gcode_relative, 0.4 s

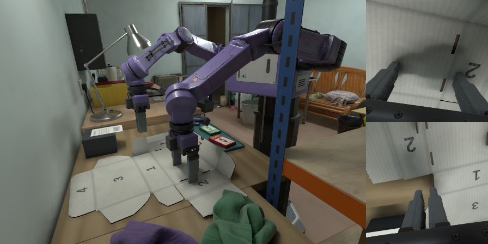R 654 -113 91, 8 11 -99, 19 97 12, 12. L 637 107 15, 1 0 -100, 19 98 0, 92. Base. Camera 933 506 340, -57 -75 -33, -78 62 -6

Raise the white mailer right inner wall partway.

T1 G91 G1 X-55.1 Y-50.7 Z-19.0 A-3.7 B1.3 C1.6 S40.0
T2 G91 G1 X0.0 Y0.0 Z0.0 A0.0 B0.0 C0.0 S92.0
